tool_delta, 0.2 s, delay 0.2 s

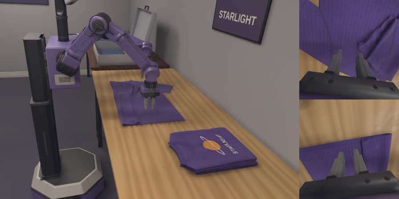R 33 591 1173, 0 100 0, -96 0 -28, 25. L 4 593 1684, 0 100 0, -96 0 -28, 37. Base. Camera 1494, 3 42 91, 100 -6 0

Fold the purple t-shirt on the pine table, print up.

R500500500 L501533538500500500507 B500500500
